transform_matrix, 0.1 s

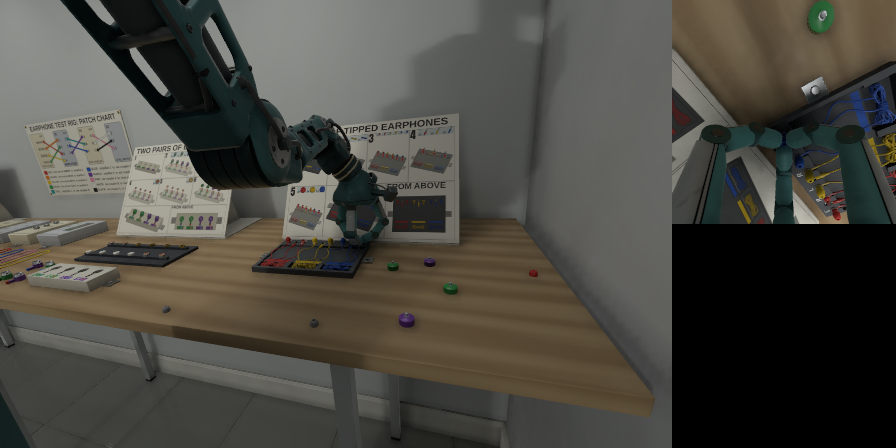R 371 416 15, 0 1 -100, -100 4 0, 7, tips 0 -12 135, 10 6 135, -10 6 136. Base. Camera 195 -172 255, 20 93 -30, 97 -24 -10
matrix: -0.038 -0.999 0.000 0.371 -0.999 0.038 0.007 0.416 -0.007 0.001 -1.000 0.015; gripper: 0.007; thumb: 0.000 -0.012 0.135; index: 0.010 0.006 0.135; middle: -0.010 0.006 0.136
base: 0.000 0.000 0.000

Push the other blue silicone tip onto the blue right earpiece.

matrix: -0.038 -0.999 -0.003 0.371 -0.999 0.038 0.005 0.416 -0.005 0.003 -1.000 0.016; gripper: 0.000; thumb: 0.000 -0.011 0.135; index: 0.007 0.003 0.133; middle: -0.007 0.003 0.133
